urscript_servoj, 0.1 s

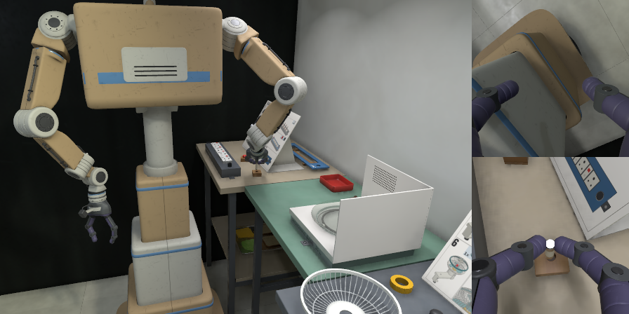R joints -50 35 -28 99 45 -9 133, 141 -432 925, 71 -25 -66, -34 -94 0, 5, tips 0 -11 146, 0 10 146. L joints -30 19 -41 74 -1 -46 -77, -57 224 757, -17 -2 -98, 53 84 -11, 58, tips 0 38 146, 0 -37 147. Torso joints 753. Base. Camera -1195 49 1454, 91 -26 -34, -27 -96 1
servoj([-0.8767, 0.6165, -0.4962, 1.7200, 0.7880, -0.1528, 2.3229]) # right
rq_move(245) # right
set_thumb([0.000, -0.011, 0.146]) # right
set_index([0.000, 0.010, 0.146]) # right
servoj([-0.5194, 0.3246, -0.7238, 1.2849, -0.0258, -0.8018, -1.3426]) # left
rq_move(138) # left
set_thumb([0.000, 0.038, 0.146]) # left
set_index([0.000, -0.037, 0.147]) # left
set_torso([0.753])
set_base([0.000, 0.000, 0.0000])

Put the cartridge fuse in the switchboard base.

servoj([-0.9670, 0.6917, -0.4915, 1.9154, 0.8140, -0.1990, 2.2276]) # right
rq_move(255) # right
set_thumb([0.000, -0.004, 0.143]) # right
set_index([0.000, -0.002, 0.141]) # right
rq_move(136) # left
set_index([0.000, -0.038, 0.147]) # left
